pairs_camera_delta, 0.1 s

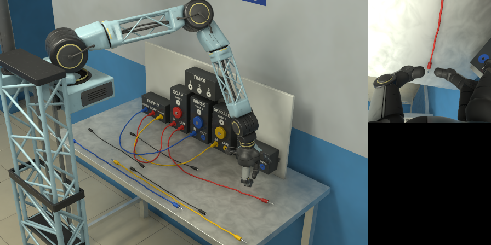R 287 242 2211, 17 85 50, 45 -52 73, 19, tips 0 -23 158, 30 125 157, 0 20 160, -30 125 157. Camera 1382, 0 -88 -48

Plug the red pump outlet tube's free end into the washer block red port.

position x=+32 y=+14 z=-10 rotation rx=-1.0 ry=+6.5 rz=+4.7 thumb thumb_x=+0 thumb_y=+0 thumb_z=+0 index index_x=+0 index_y=+0 index_z=+0 middle middle_x=+0 middle_y=+0 middle_z=-1 ring ring_x=+0 ring_y=+0 ring_z=+0
